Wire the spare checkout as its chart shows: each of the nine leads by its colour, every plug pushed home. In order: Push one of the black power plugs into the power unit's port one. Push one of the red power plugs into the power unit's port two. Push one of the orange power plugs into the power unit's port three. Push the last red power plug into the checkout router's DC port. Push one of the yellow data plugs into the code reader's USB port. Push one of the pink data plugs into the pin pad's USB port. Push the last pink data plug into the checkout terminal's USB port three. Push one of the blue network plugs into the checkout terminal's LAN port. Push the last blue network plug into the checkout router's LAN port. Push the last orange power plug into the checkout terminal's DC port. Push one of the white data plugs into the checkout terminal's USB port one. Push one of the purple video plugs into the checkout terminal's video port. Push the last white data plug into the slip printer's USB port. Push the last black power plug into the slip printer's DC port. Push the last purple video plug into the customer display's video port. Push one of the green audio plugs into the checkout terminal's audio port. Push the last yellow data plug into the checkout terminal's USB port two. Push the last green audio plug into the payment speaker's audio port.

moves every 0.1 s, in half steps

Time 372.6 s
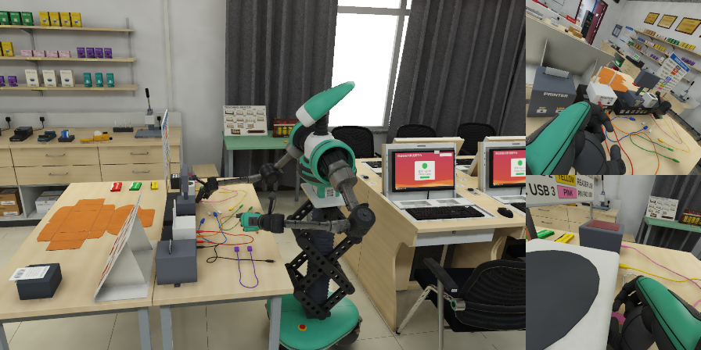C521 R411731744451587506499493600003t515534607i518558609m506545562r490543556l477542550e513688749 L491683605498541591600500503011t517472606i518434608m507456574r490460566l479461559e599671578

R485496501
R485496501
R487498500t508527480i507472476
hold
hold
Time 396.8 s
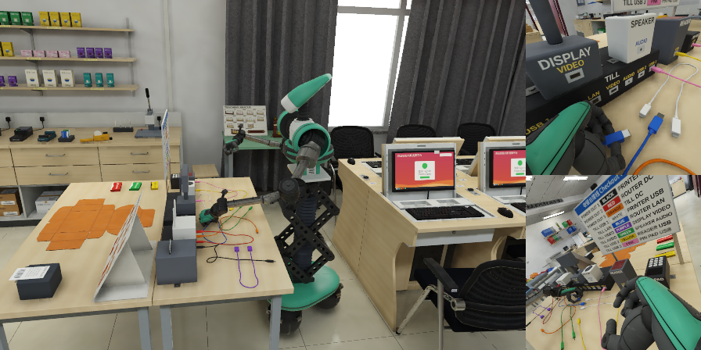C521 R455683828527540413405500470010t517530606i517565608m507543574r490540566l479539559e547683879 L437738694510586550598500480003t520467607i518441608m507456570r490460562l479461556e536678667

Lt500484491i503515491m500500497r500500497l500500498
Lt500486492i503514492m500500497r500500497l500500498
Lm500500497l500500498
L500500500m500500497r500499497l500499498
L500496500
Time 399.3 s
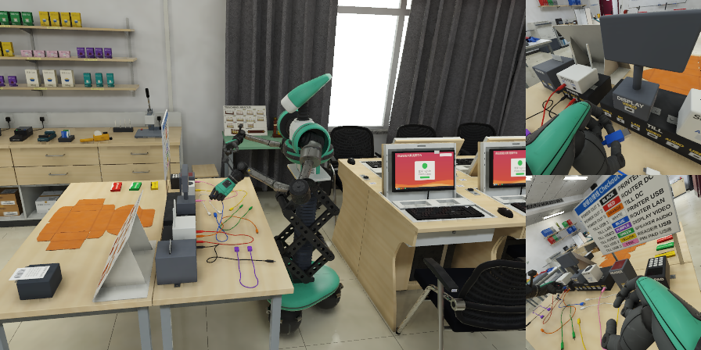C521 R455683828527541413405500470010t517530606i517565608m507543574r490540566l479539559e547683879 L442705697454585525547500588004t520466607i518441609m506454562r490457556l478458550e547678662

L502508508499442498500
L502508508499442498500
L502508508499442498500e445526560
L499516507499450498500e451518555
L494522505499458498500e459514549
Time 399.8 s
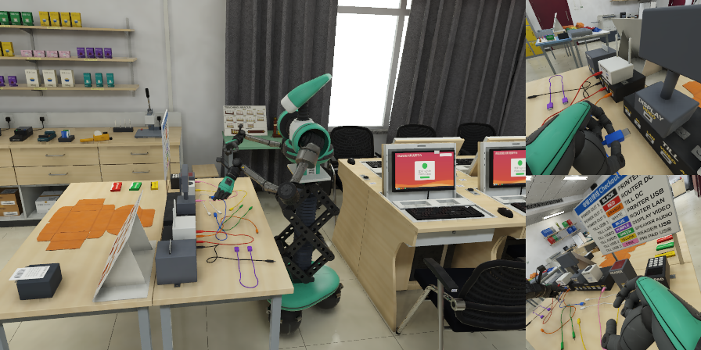C521 R455683828527541413405500470010t517530606i517565608m507543574r490540566l479539559e547683879 L442707698448585500499499600004t520466607i518441609m506454562r490457556l478458550e535686677

L488534503499470498500t501475482i506525480
L485542501499480498500t500479486i505522484m500500499r499499499l500500499
L479550497499490498500t499483489i504518487m500499498r499499498l500499499
L476554496500496500500t498487492i503515491m500500498
L476558496m500501500r500500499
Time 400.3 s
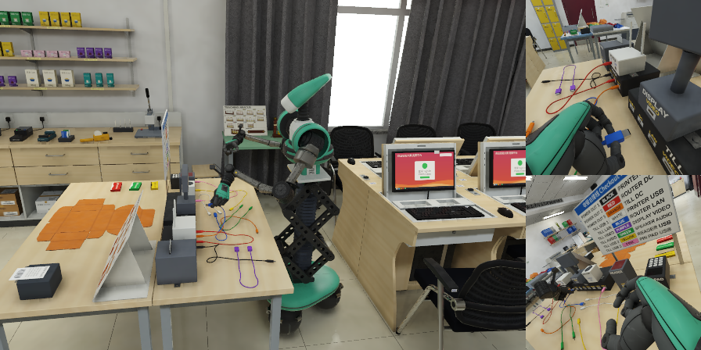C521 R455683828527541413405500470010t517530606i517565608m507543574r490540566l479539559e547683879 L437718697449586491483500598004t519467607i518441609m506454561r489456554l478457549e530689685

L476558496t500483490i504518488m500501501r500500501l500501501
L479552497t502481488i504520485
L482542495t503478486i505522483m500500501e491498509
L488530497t503475483i506524480l501500501
L492518497t503473481i506526478
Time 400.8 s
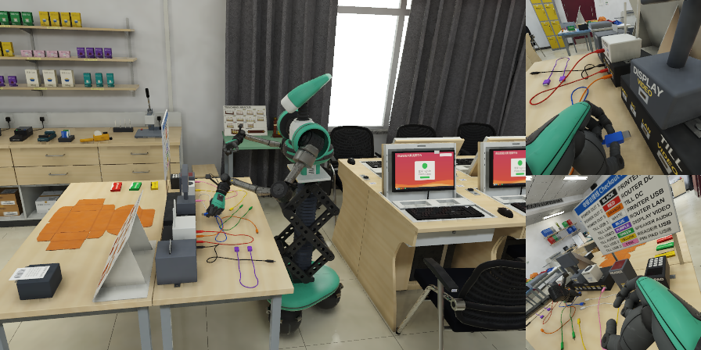C521 R455683828527541413405500470010t517530606i517565608m507543574r490540566l479539559e547683879 L432731696449586491483500598004t518467607i518441609m506455562r490456555l477458550e528689689

L496510500t503475483i506525480l501500500
Lt502479486i505522483m500499499r500500499l500500499
L500500500t502483489i504518487m500499498r500499498l500499498
Lt501487493i503514491l500500499
Lm500501500r500501500
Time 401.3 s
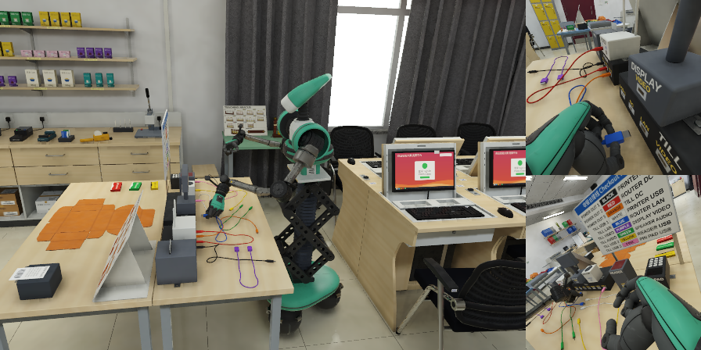C521 R455683828527540413405500470010t517530606i517565608m507543574r490540566l479539559e547683879 L431732696449586491483500598004t518467607i518441609m506454561r490456554l477457549e528689689

Lm500501501r500500501l501501501e506510513
Le516524532
L499500503e521532548
Lt501486492i503515490m500500501e520532555
Lt501483490i504517488r500501500l500500501e520528559
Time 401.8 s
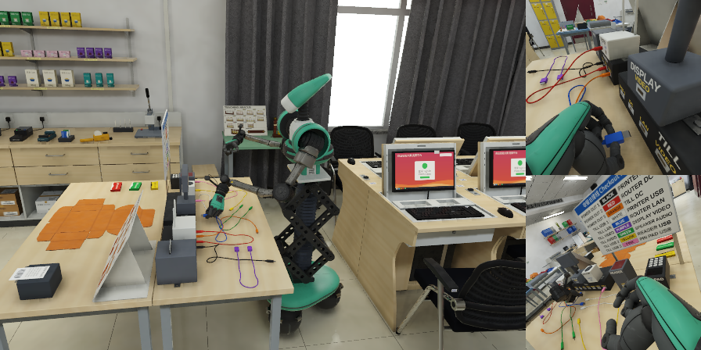C521 R455684828527540413405500470010t517530606i517565608m507543574r490540566l479539559e547683879 L431732696450586492483499599004t518467607i519441609m507455562r490456555l478458550e532695698

L500498500t501485491i503516489e519524562
Lt502483491i503517488e515516553
Lt502480488i504520485
Li504520486
Lt502485491i504516489m500500499r500499499l500500499
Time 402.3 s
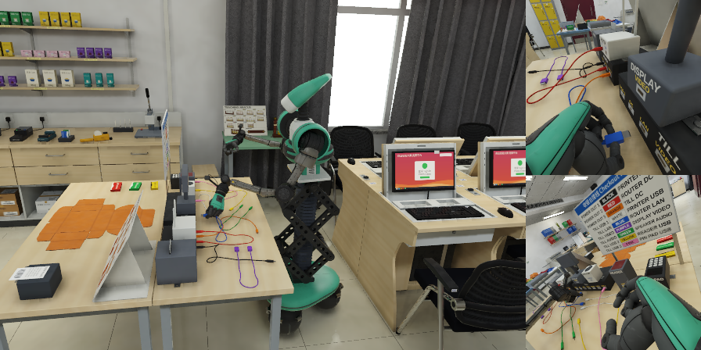C521 R455683828527540413405500470010t517530606i517565608m507543574r490540566l479539559e547683879 L431732696450586491483500599004t518467607i518441609m506455562r490457556l478458551e535698708

L500500500t501487493i503514491
Lm500499500l501500500
Lm500500501
L495500498499498498500
L485500496496496497500
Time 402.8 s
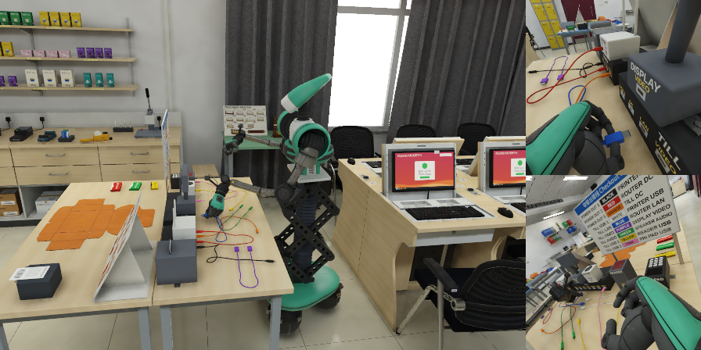C521 R455683828527540413405500470010t517530606i517565608m507543574r490540566l479539559e547683879 L431732696450586491482500598004t518467607i518441609m506455562r490456555l478458550e534698708

L476500496496494495500e463480498
L473500495495494494500e457476494
L481500494496494495500e470482497
Lr500500501
L499498498
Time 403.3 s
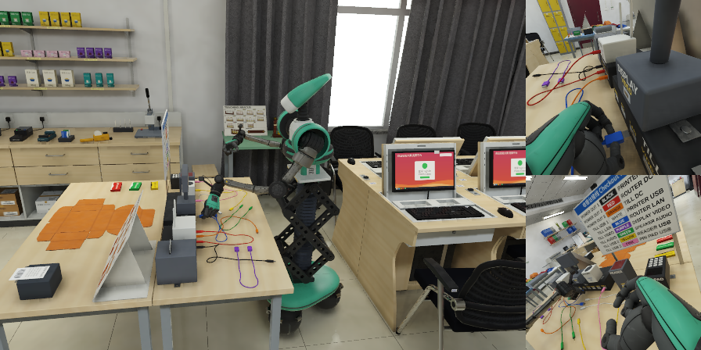C521 R455684828527540413405500470010t517530606i517565608m507543574r490540566l479539559e547683879 L426733695453587485478504597004t518467607i518441609m506455562r490456555l478458550e526694708

hold
hold
hold
L498500501
L496498500
L493498499
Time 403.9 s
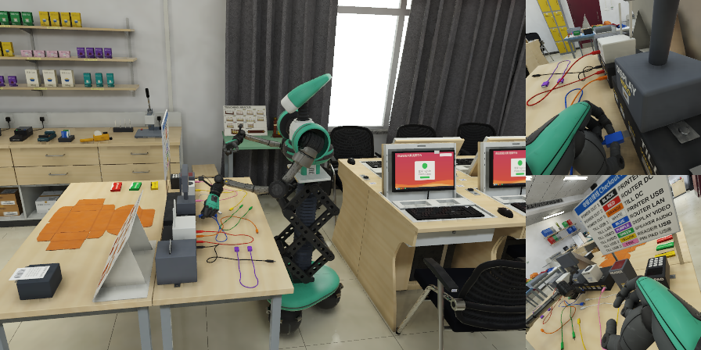C521 R455683828527540413405500470010t517530606i517565608m507543574r490540566l479539559e547683879 L426733695453587485478504597004t518467607i518441609m506455562r490456556l478458551e526694708

L490498498
L488498499500498500500
L488498499500494500500
L487498500500492500500t502485492i503516489
L486496498500492500500t503483490i504518487
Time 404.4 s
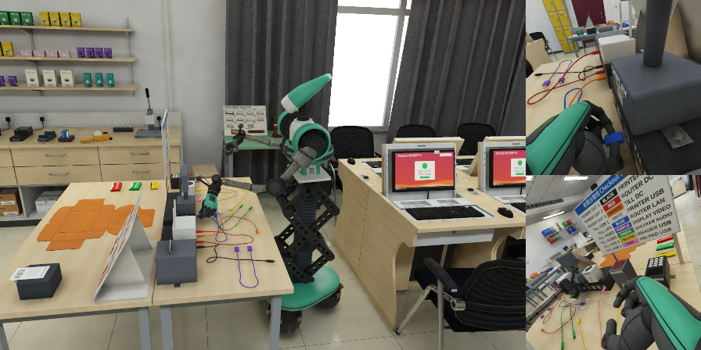C521 R455683828527541413405500470010t517530606i517565608m507543574r490540566l479539559e547683879 L423733695454587484474504596004t517467607i519441609m506455562r490456556l478458551e523692710

L486496498500492500500t503480488i504520485
L483496497500492500500t504477486i504523482
L480496496500494500500t506475484i506525480
L480496496501494502500t507473481i507527477
L478498495501494502500
